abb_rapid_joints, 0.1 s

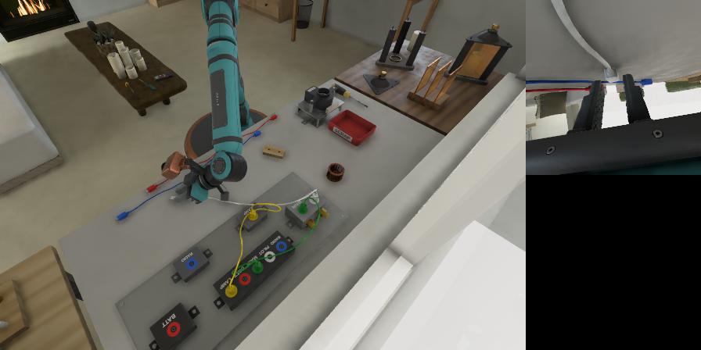R joints 43 12 109 -57 74 118, 416 -581 827, -58 -56 -59, 69 -72 0, 24. Camera 952 -745 1533, -43 45 -78, 74 67 -1
MoveAbsJ [43.3,12.3,109.2,-56.9,73.7,117.9], vmax, fine, tool0;
g_MoveTo 23.8;

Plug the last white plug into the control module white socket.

MoveAbsJ [43.7,13.2,109.8,-58.2,73.9,118.9], vmax, fine, tool0;
